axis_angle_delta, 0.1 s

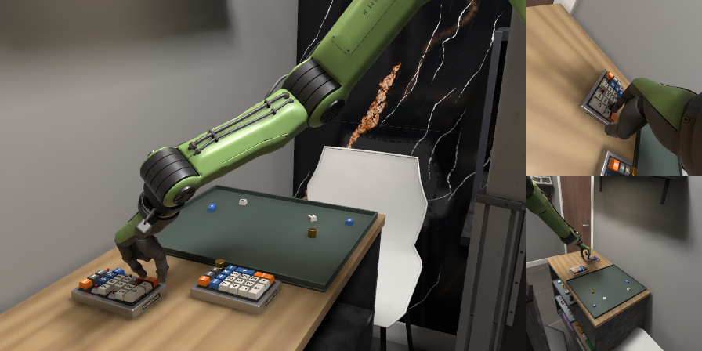R 348 -539 61, -30 5 -95, 12 -99 -9, 16, tips 15 26 124, 15 70 126, 6 44 75, -10 40 66. Base. Camera 886 102 500, -76 -57 -31, -60 80 1

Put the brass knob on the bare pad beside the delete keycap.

position: -2.4 0.6 1.8; rotation: -0.77 0.38 -0.51 2.9; thumb: 0.0 0.0 0.0; index: 0.0 -0.2 0.0; middle: 0.0 0.0 0.0; ring: 0.0 0.0 0.0
base: 0.0 0.0 0.0
